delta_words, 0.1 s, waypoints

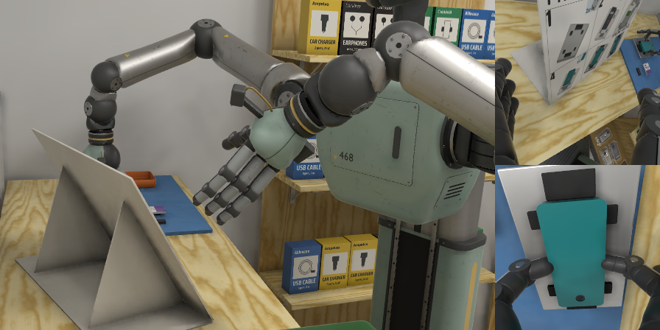R -338 461 1465, 1 100 -1, -95 1 -31, 44, tips 0 -32 132, 23 88 139, 0 30 132, -23 88 139. L -25 225 882, -68 63 38, 11 -43 90, 126, tips 0 76 145, 23 -74 147, 0 -74 147, -23 -74 147. Base. Camera 493, 1 23 97, 100 -5 0

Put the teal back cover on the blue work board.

R up 15 near 1 tipaway 0 close 15t500520490i500491505m500470482r500491505 L right 1 tipaway 0 B500500500
